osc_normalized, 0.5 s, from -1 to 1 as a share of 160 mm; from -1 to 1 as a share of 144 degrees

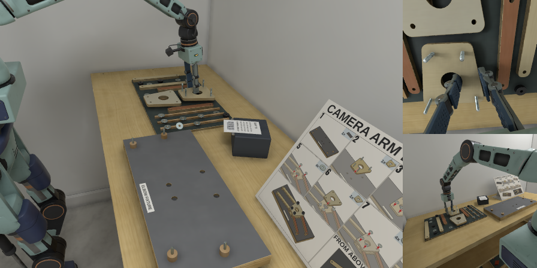R 701 186 49, 13 3 -99, -20 98 0, 36. Base. Camera 302 -897 541, 33 78 -53, 93 -36 5

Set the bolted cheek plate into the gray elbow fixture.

[-0.128, -0.354, 0.416, 0.000, 0.000, 0.000, 0.59, 0.000, 0.000, 0.000]
